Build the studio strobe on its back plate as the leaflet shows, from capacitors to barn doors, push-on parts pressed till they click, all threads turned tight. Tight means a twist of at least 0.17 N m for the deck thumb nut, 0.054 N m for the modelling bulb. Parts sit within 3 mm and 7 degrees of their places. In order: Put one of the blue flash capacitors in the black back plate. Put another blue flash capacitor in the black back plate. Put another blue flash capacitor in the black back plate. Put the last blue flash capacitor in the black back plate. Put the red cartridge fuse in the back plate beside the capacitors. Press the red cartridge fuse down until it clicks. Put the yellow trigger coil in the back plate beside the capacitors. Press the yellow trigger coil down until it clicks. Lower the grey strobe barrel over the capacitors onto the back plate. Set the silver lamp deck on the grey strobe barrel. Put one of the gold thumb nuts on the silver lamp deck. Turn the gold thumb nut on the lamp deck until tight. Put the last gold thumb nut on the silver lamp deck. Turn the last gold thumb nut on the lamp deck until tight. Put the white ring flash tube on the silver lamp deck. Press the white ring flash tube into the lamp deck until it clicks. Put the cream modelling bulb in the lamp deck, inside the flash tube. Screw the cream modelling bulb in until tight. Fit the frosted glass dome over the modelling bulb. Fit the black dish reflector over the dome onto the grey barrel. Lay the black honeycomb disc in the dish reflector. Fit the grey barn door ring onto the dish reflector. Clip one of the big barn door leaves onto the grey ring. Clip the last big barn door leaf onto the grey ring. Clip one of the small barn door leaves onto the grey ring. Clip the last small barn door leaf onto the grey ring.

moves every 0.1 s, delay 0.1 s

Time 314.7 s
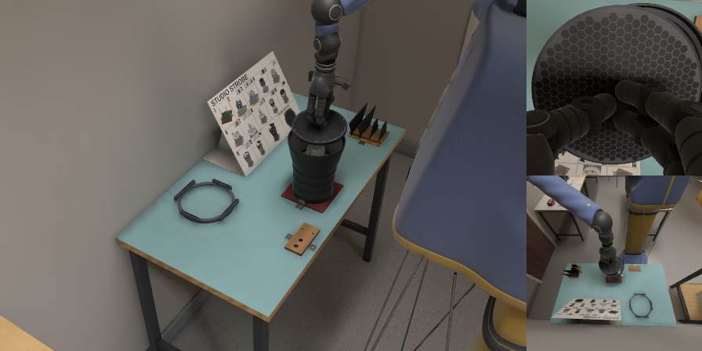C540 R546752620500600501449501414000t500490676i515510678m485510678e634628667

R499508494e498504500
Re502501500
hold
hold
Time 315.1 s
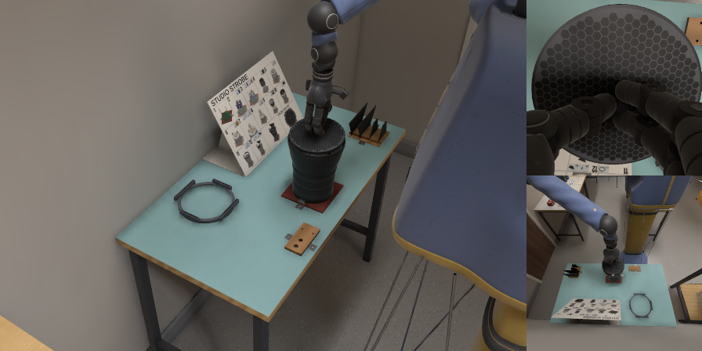C540 R544756616500600500449500414000t500490676i515510678m485510678e630629667

R500499499498500501500
R500499500496500503500
R501499500496500503500
R502499500497500503500
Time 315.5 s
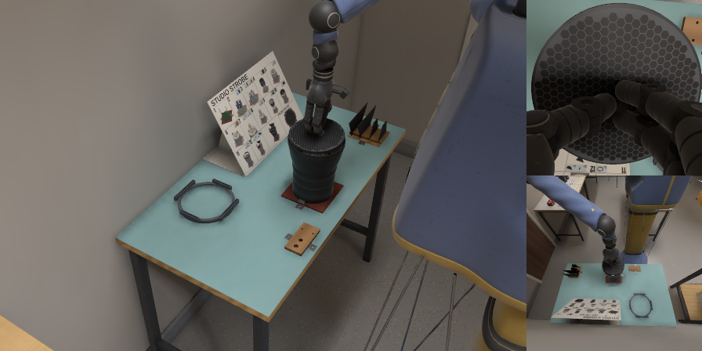C540 R544756616498600497449497414000t500490676i515510678m485510678e633630668

R501499499498501502500
hold
R499498498500500500500
hold
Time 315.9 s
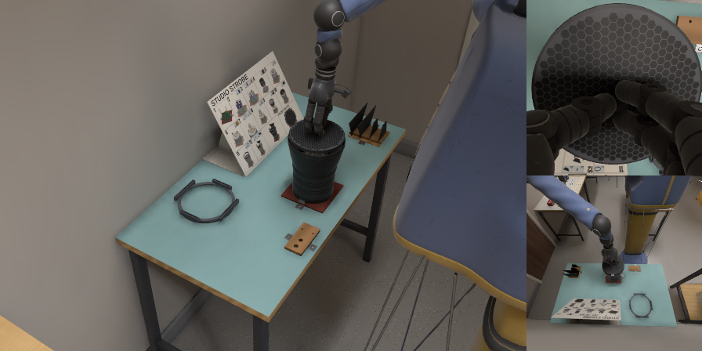C540 R544757616495600494448492415000t500490676i515510678m485510678e637631668

R501499499
R502501499
R501502499
R501503498
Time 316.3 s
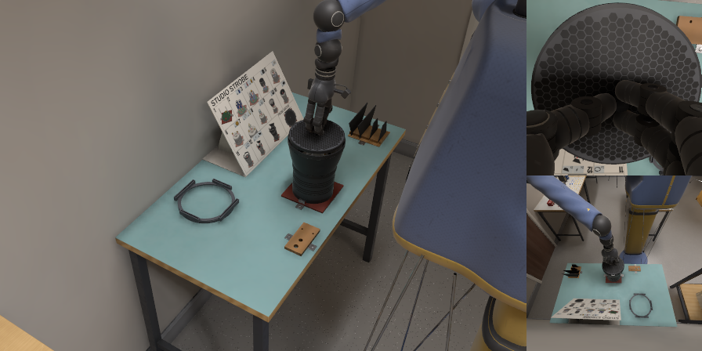C540 R544757616495600494449492415000t500490676i515510678m485510678e638631668

R501503498
R500503498
R500503498
R501503498
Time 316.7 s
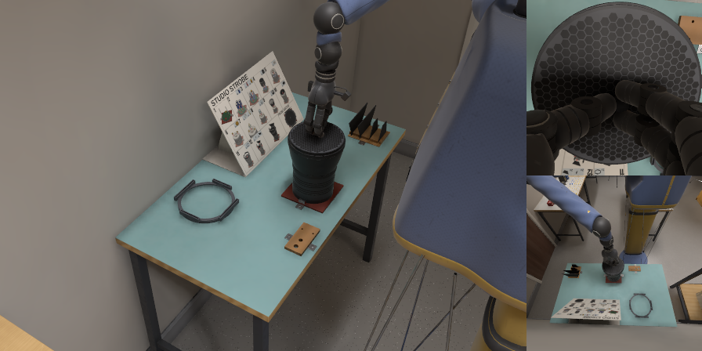C540 R544759616495600494449492415000t500490676i515510678m485510678e637632668

R501503499
R500502499
R500502498
R500498498
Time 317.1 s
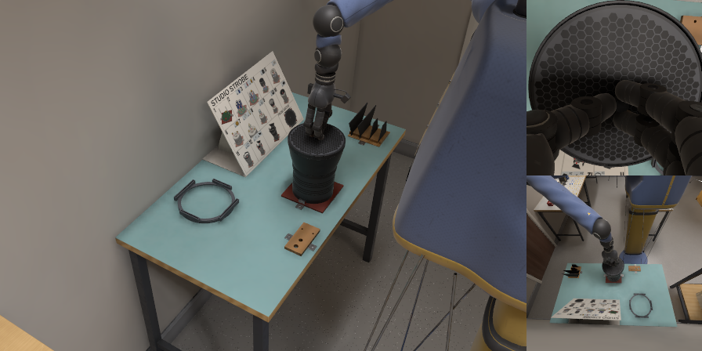C540 R545761616495600494448492415000t500490676i515510678m485510678e637633668

hold
hold
hold
hold
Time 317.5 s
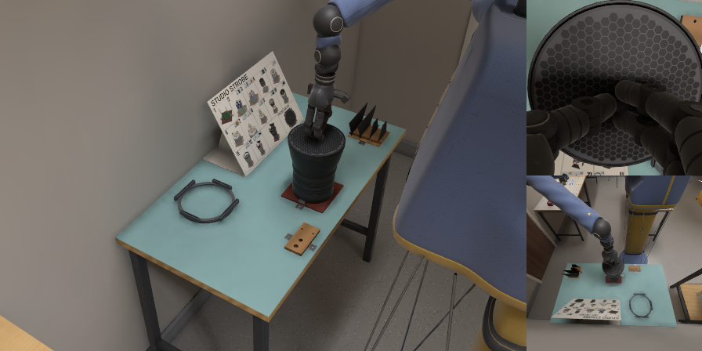C540 R544761616495600494449492415000t500491676i515510678m485510678e637633668

hold
Rm500496498
Rt500489504i500512503m500512503
R501497498t500441506i500556505m500556505
R499495499t500403490i500596490m500596490
R494490501t500403482i500593480m500594480
R485488503t500428470i500561477
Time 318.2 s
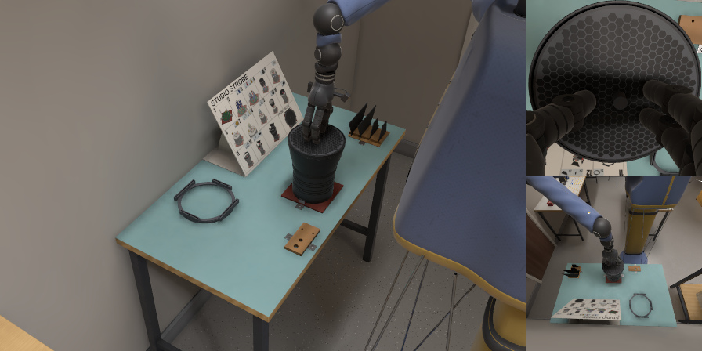C540 R544760616495600494449492415045t500470681i515538684m485537684e637632668

R467488506t500470481i500528484m500528484
R451493509t500490492e458494497
R444497510501500499500t500495496i500504497m500504497
R443499510502500499500t500498497
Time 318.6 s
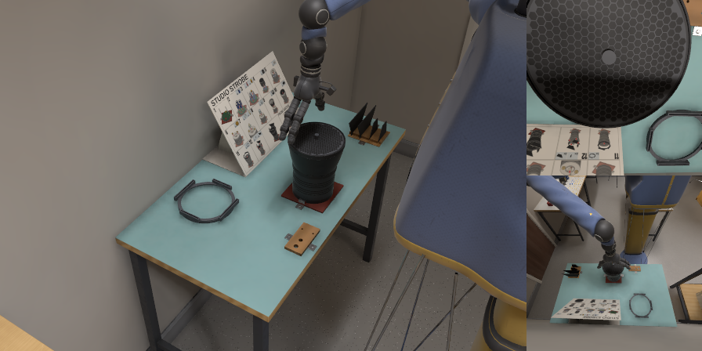C540 R530756619495600494449492415152t500384660i515617661m485617661e625630667

R445503508t500500499
R446506505502500500500e450504489
R447514500502500500500e446507486
R449521495502500500500
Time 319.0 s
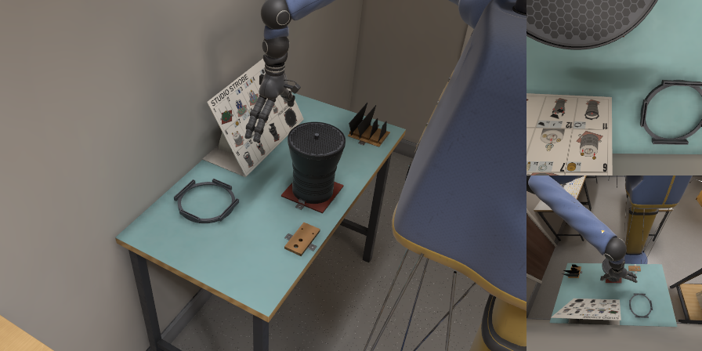C540 R505758623497600495448495414152t500382657i515618660m485618660e601631663

R452528489502500500500
R459535483
R464538480502500501500e458524479
R467540478
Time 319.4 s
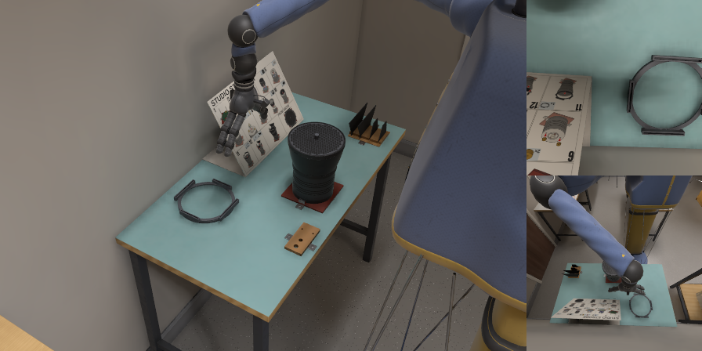C540 R486769620499600496448496414152t500381657i515618660m485618660e578639654

R468540477502500501500
R469541477
R468542477
R469541477501500500500e464530467
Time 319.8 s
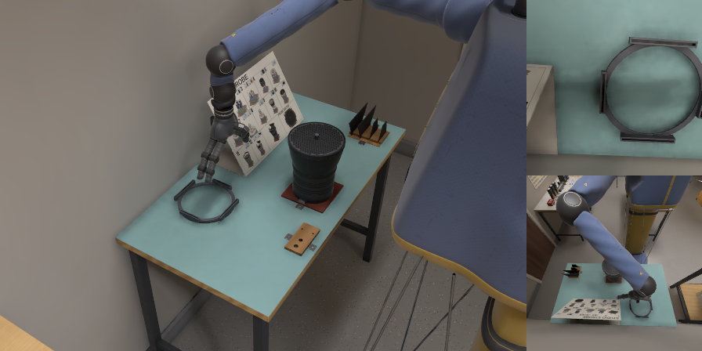C540 R469789609500600498448498414152t500381657i515618660m485618660e560651643

R473537479e466527467
R476531482502500501500e472525470
R483522487
R490514491
